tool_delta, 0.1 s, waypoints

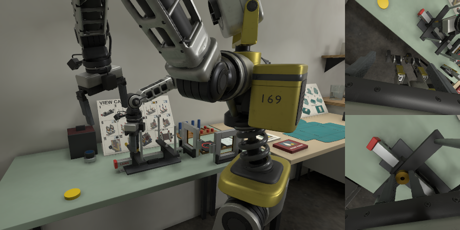R -166 352 817, -1 100 0, 14 0 99, 27. L -186 129 559, 4 97 26, 59 -23 77, 110. Base. Camera 450, 0 24 97, 100 1 0

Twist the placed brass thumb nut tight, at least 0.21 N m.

R499500500499500605493 L499499499500501499500 B500500500
